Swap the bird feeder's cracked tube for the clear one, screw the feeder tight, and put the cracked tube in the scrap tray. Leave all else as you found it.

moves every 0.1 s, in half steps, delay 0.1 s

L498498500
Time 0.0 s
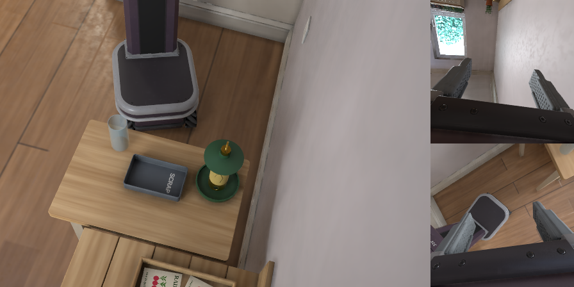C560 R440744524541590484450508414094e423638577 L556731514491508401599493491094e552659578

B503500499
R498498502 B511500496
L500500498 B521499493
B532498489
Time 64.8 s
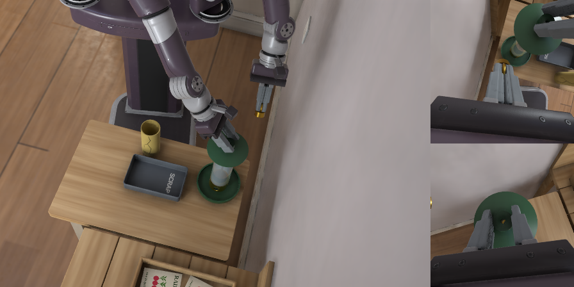C560 R538770404559578478465500406031e469678455 L555762429493586449401500513005e533655489

R498532502
R496532502
R498528502
R498514502
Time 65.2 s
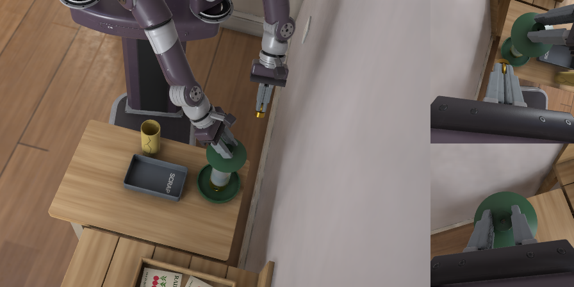C560 R538778404559578478465500406031e470684454 L555762429493586449401500513005e532655489

hold
hold
R498500502
R498502502
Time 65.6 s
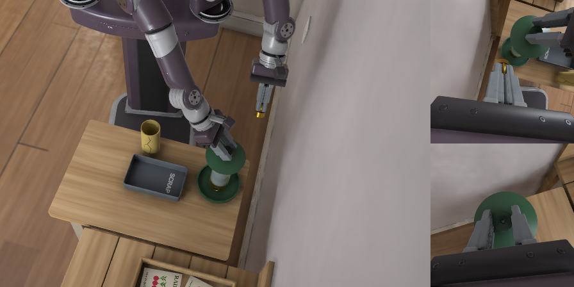C560 R538780404559578478465500406031e471686453 L555762429493586449401500513005e532655489

R496504502
R496506502
R498508502
R498508502
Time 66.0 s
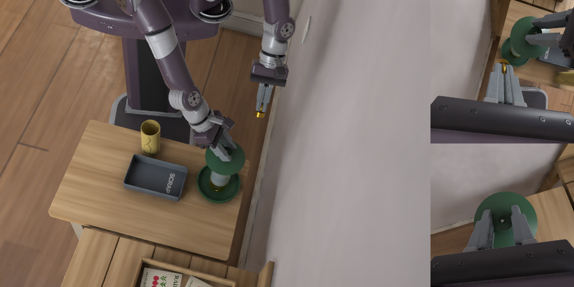C560 R538781403559578478465500406031e471687453 L555762429493586449401500513005e533655489

R498504504
hold
R498498502
hold
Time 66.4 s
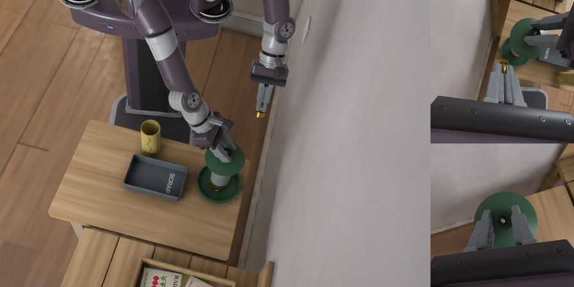C560 R538783404559578478465500406031e471688453 L555762429493586449401500513005e533655489

hold
hold
R498498502500500500521
hold
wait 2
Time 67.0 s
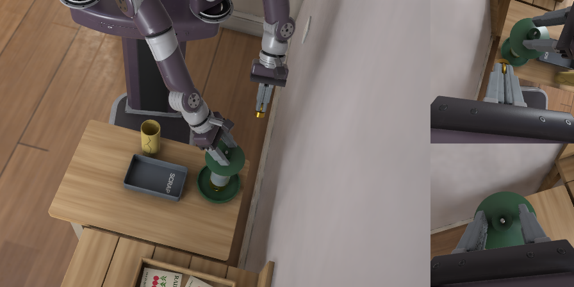C560 R538783404559578478465500406052e471688453 L555762429493586449401500513005e533655489

R490488504 L488498492506498500500
R474472507498502498500 L473502471518498499500
R456474509498504496500 L461504459526498499500
R446492508498504494500 L457504455526498499500
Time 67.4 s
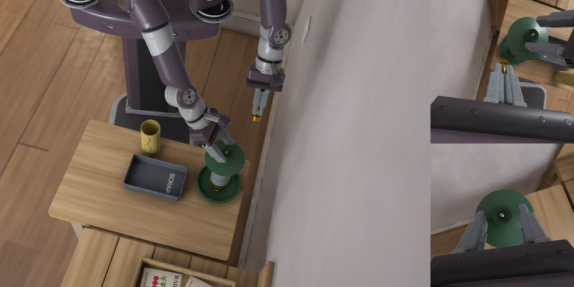C560 R534779404559577477464500407052e469685454 L551763425494590458401500512005e533653484

R442504508498504494500 L459502453524496499500
R438510504496504494500 L457504451526496499500
R438520500496506492500 L455512451528496499500
R436530498498506492500 L457518451528496497500
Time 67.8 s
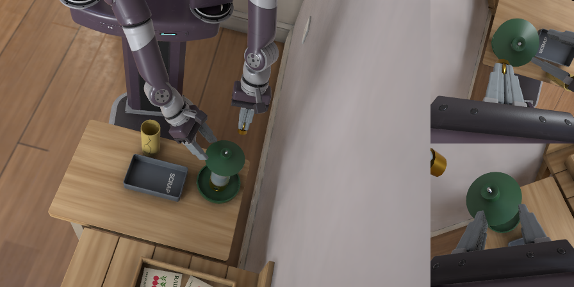C560 R521781405562573473461499408052e460684457 L542765415496598478401498510005e533649465

R444544490496506492500 L463524457526496497500
R457566479496508492476e487558472 L469528463524496497500
R479580469496508490500e499576462 L481522477516496498500e491522466
R503582464494508490500 L492508492506498500500
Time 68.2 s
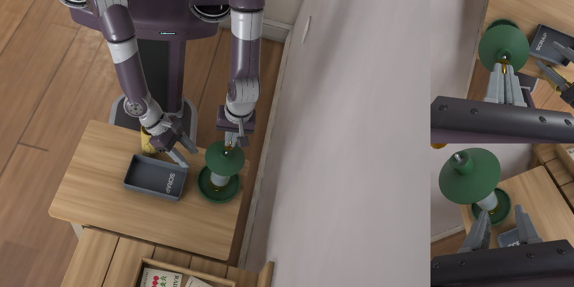C560 R511793401565568468456500410028e454693454 L535771406500600499400500507005e528657450

R515572470494508492500
R519552479494508492500
R512534488
hold
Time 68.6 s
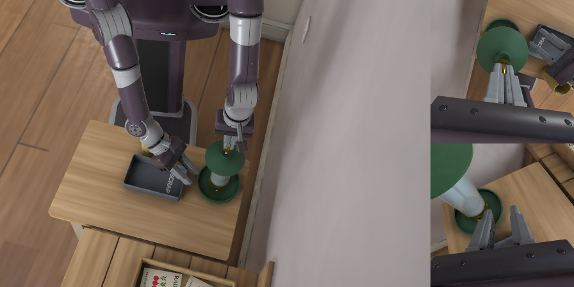C560 R514808395568563462451500413028e455711449 L534771405499600500400500507005e528659448

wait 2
R500498502
hold
R500498502 L498498502
R500498500
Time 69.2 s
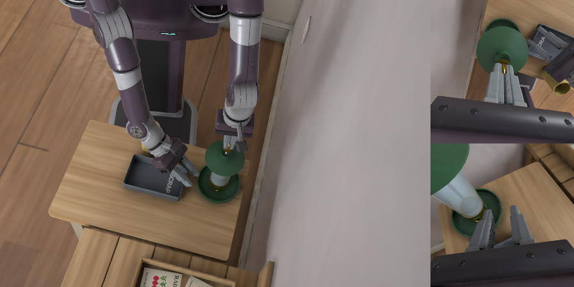C560 R514809394568563462451500413028e456714449 L534771405499600500400499507005e528659448

R500498500
hold
hold
R514516496
R530534489
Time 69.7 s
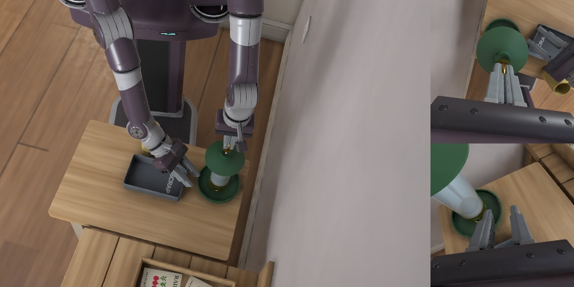C560 R515809394568563462451500413028e456714449 L534772405499600500400499507005e528659448

R544552483
R551558481
R542554485
R530544489
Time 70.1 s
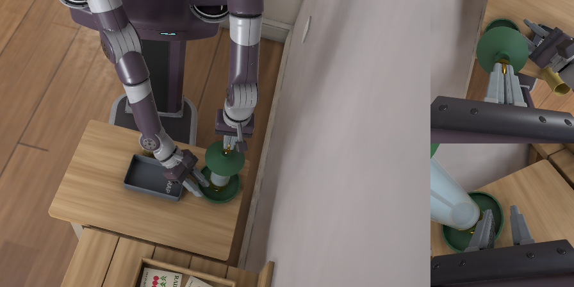C560 R524820390568563462451500413028e461728448 L534772405500600500400500507005e528659448

R520534493
R514528494
R508516496
hold
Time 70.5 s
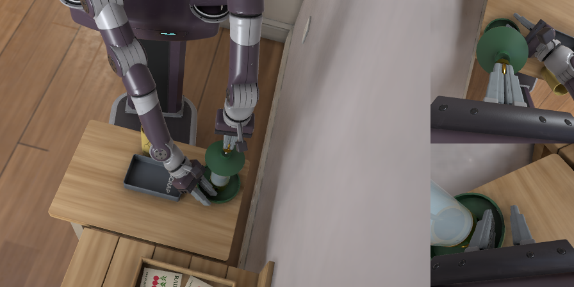C560 R530828388568563462451500413028e464740448 L534771405500600500400500507005e528659448

hold
R498498502498500500472
hold
hold
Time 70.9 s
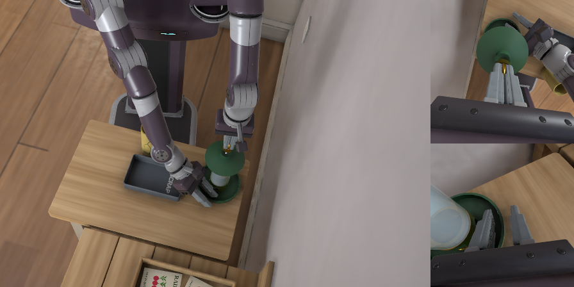C560 R530829388568563462451500413026e464741448 L534772405499600500400499507005e528659448

hold
hold
hold
L498512500
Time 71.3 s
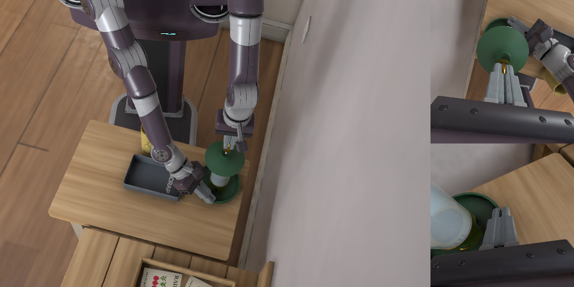C560 R530829388568563462451500413002e464742449 L534772405499600500400499507005e528659448

L498526500
L498524500
L498514502500508498500
L498506502500550498500
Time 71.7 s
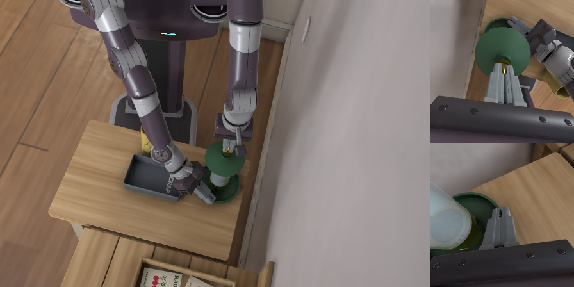C560 R530829388568563462451500413002e464741449 L534776405499600500400499507005e528662446

L500502502500594498500
L500502502500614498500
L500502502500616500500
L500502504500616500500
